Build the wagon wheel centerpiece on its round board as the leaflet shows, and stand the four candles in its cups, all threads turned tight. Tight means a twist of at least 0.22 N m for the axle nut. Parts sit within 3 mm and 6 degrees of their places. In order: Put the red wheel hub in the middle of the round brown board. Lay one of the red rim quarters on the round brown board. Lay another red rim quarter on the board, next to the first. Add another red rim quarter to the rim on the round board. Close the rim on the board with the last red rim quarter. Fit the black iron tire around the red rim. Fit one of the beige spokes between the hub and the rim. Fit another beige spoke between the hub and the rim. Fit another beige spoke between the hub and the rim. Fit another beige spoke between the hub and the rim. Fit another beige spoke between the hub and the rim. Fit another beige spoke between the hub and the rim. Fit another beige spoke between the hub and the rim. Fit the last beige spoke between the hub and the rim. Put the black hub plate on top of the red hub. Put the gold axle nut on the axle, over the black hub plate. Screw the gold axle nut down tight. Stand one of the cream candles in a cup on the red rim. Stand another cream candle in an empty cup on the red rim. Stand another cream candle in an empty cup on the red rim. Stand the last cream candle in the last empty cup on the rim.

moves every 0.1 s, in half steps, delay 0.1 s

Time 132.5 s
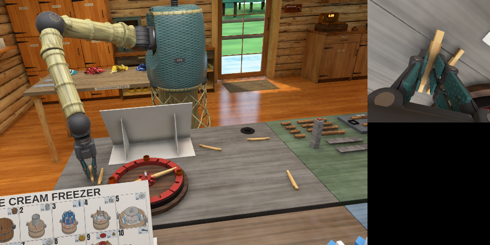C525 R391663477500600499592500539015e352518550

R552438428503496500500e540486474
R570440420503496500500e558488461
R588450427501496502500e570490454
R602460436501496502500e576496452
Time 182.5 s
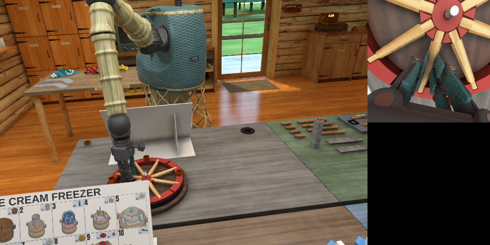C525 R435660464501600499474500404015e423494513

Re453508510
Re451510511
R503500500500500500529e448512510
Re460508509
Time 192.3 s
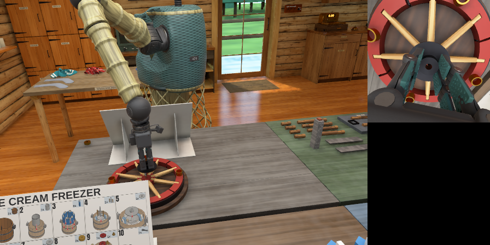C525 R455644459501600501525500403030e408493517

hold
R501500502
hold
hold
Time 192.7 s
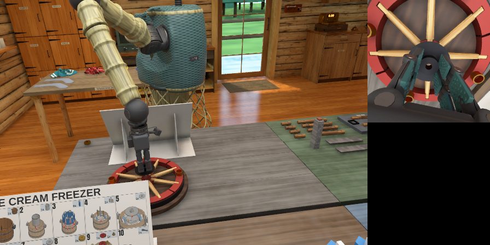C525 R454645458500600500525500403030e407494517

hold
hold
R504498502
hold
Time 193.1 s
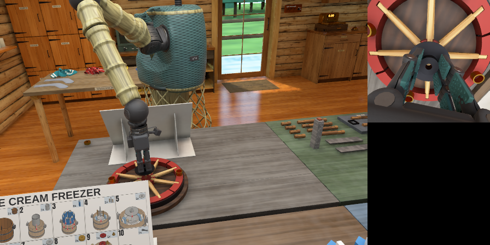C525 R454645458500600500525500403030e407494517

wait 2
R501500502
R501502502
R501504502
R501508502
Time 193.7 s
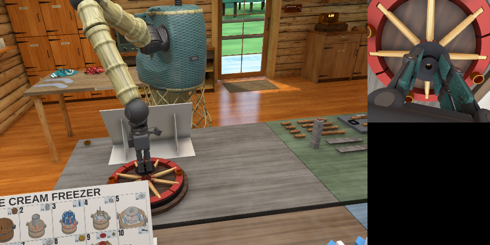C525 R455645458500600500525500403030e408494517

R501510502
R501510502
R501510502499500498500
R501510502
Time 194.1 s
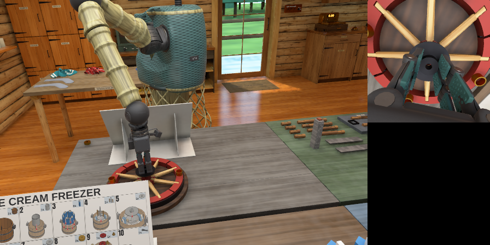C525 R455647458500600500525500403030e409495516

R501510502
R501510502
R501510502
R501510502
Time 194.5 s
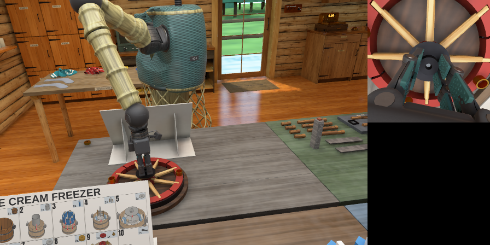C525 R455650458501600500525499403030e409497515

R501510502
R501510502e499506498
R500510500e496508498
R500512500e500508497
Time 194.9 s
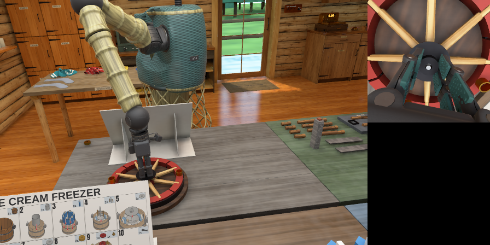C525 R455652458501600500525499403030e410498514

R500518500e502508496
R500518500e502508496
R501508502e502502499
Re500498500
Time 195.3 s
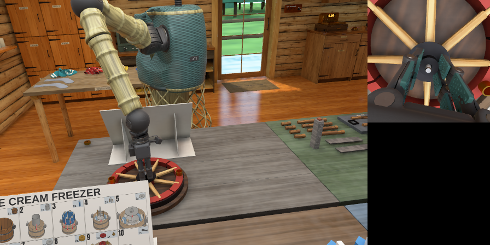C525 R455655458501600500525500403030e410500513

hold
hold
hold
hold
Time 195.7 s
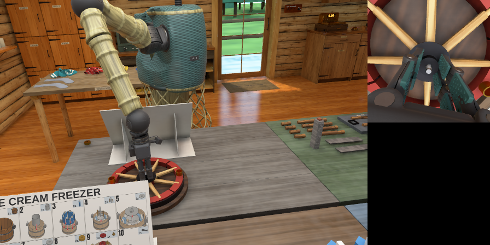C525 R455655458501600499525499403030e410500513

R501498502500500500517
hold
R503498500
R500494500
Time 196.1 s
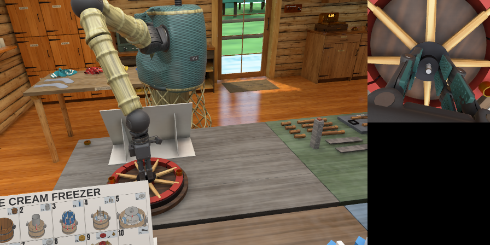C525 R455655458501600500525499403043e410500513

R500476500
R501454502e482468523
R502422503e473452534
R501398504e468438545
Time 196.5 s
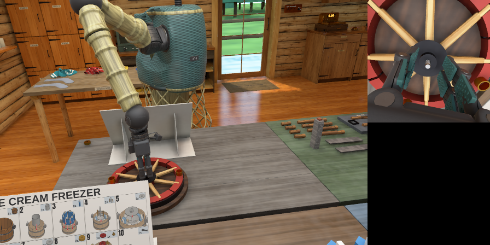C525 R455651458501600500525499403047e408497515

R501380502e466432552
R501372502e467432556
R501372502501500502500e471436558
R502372499e472442557
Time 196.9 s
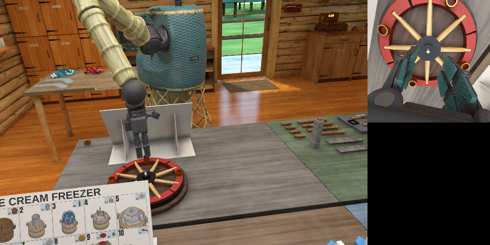C525 R455624458501600499525499403047e401483526

R501380502e477450554
R501394502e484456546
R501422502e489470533
R502448499501500502500e494480522
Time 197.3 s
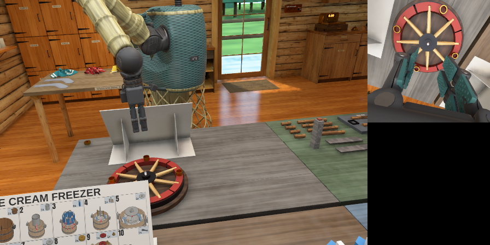C525 R455598458501600499525499403047e396471538

R502476499e498490511
Re500496503
hold
hold
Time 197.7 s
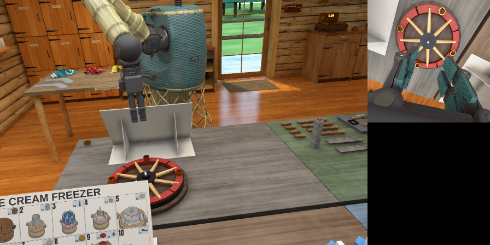C525 R455590458501600499525499403047e395469541

hold
hold
B497500496
B490500483
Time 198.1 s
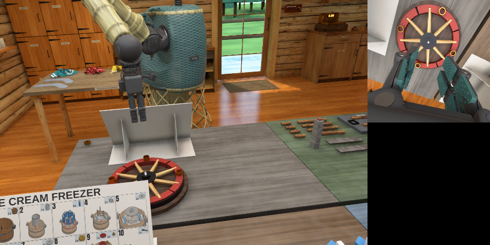C525 R455590458500600500525499403047e395469540

B481501466
R491496509 B472501450
R490496510 B467502442
B465502438
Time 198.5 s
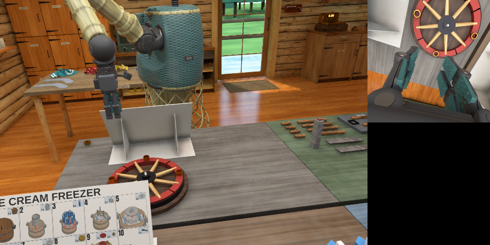C525 R430591469500600500515500401047e379469557

R503500500 B466502441
B470501450
B478501463
R509502499 B488500479
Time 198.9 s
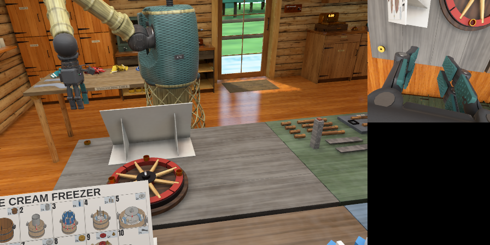C525 R388590495501600499498499400047e353469591

hold
R511504492
hold
hold
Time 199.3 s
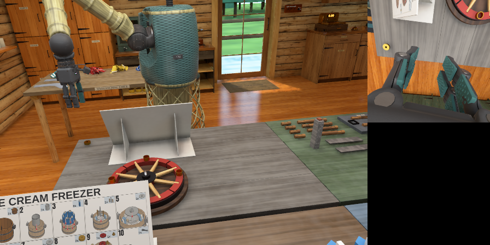C525 R382591501500600500494500400047e350469598

R495502504
hold
hold
hold
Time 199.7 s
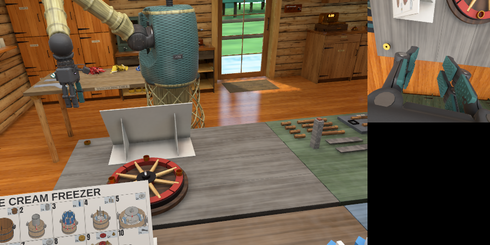C525 R381591501500600499494499400047e349469598

hold
R498500504
R478502511500498500500
R456502524500490500500
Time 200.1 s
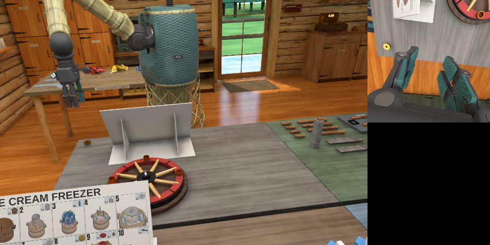C525 R381590501500600499494499400047e349469598

R437500553500472500500e438516564
R428500574500458500500
R445502574500456500500e458496572
R468504565501458502500e520450545
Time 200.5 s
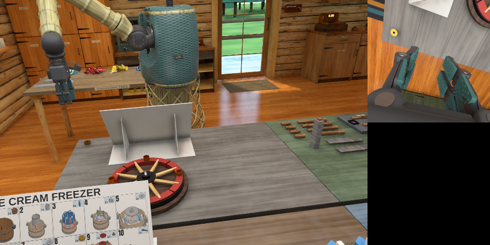C525 R368591511501600499513499401047e338472611

R483504559501460502500e574414521
R492498560501460502500e593408512
R497496581501452502500e601412513
R500500599500444503500e601420516
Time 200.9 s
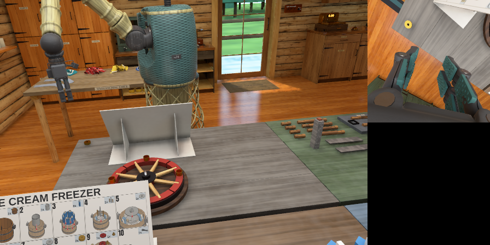C525 R361592527501600500548499412047e349457617

R501516603500436503500e574446513
R498546603501428502500e527480507
R492582585503424500500e497510482
R483614554502422499500e486534443
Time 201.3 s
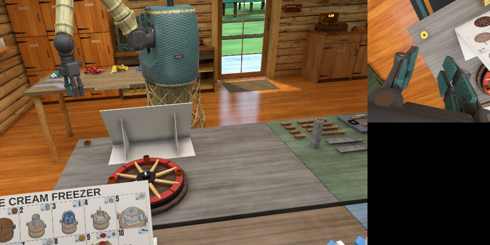C525 R363597550499600499585500447047e367443620

R484632526502420499500e471556422
R499630508500420500500e457572417
R510622503498422501500e461582415
R511624505498420501500e469590409
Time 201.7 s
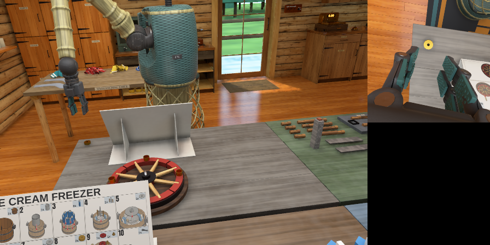C525 R359626555501600500600499505047e360455604

R508620501498430501500e482592410
R506616501498448501500e482592417
R502600499498466501500e485584435
R499576498497484500500e500560448
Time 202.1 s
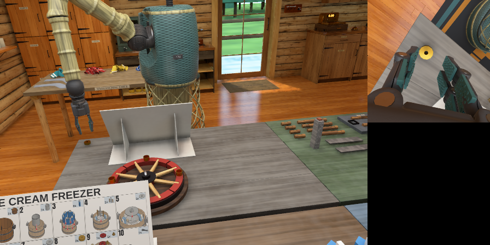C525 R361652555500600500587500549047e357476584

R496550498
R500522500500500500500
R504502499
hold
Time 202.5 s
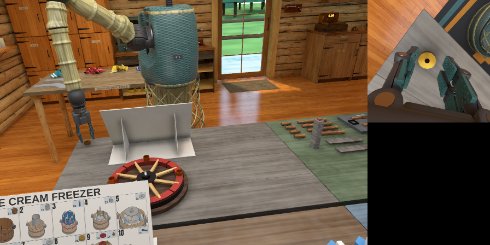C525 R360661555501600500585499553047e357485575

hold
hold
hold
R496506498
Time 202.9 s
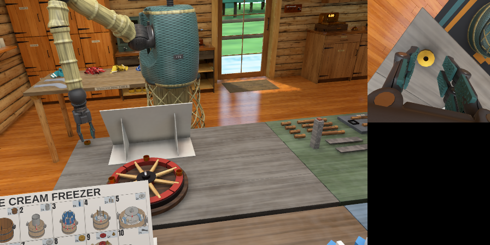C525 R361661555500600500585500553047e357485575

R497504500
R500500500
hold
hold
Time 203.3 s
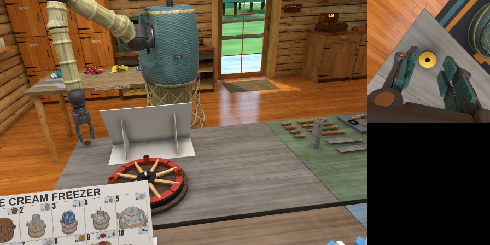C525 R360661555500600500585500553047e356486575

hold
R500504500500504500500
R500508500500514500500
R500512500500520500500
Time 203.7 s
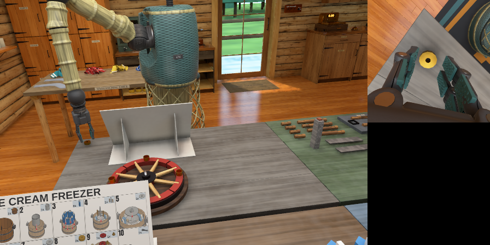C525 R360661554500600500586500550047e356486575

R500514500498522501500
R501512502498518501500
R503512500500510500500
R501512502
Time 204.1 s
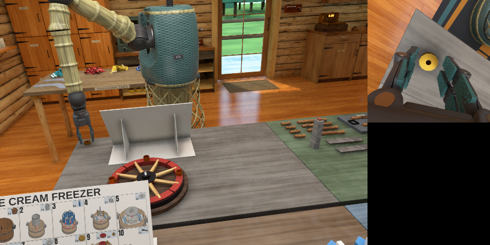C525 R360664554500600499593500538047e361488571

R498512501
R500512500
R502512499
R500512500
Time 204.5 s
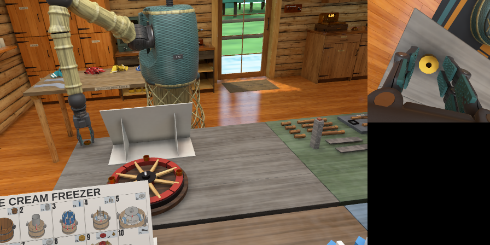C525 R359667554500600500593500537047e361490569

R498512501
R498510501
R500506500
hold
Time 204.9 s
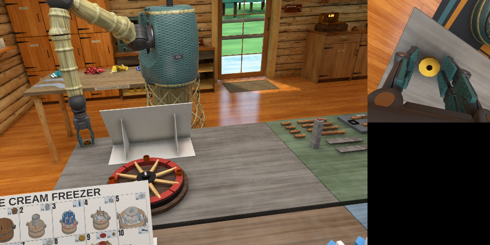C525 R359668554500600500593500537047e361492567

hold
hold
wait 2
R504500502
hold
